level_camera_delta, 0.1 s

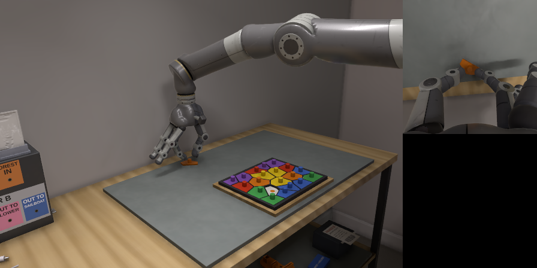R -59 432 1076, 0 100 1, -86 0 -51, 21, tips 0 -23 176, 30 124 157, 0 21 178, -30 119 162. Base. Camera 487, -1 32 95, 100 4 0

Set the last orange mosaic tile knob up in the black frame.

R500511500500500500495t500504500i500500500m500496500r500506494 B500500500
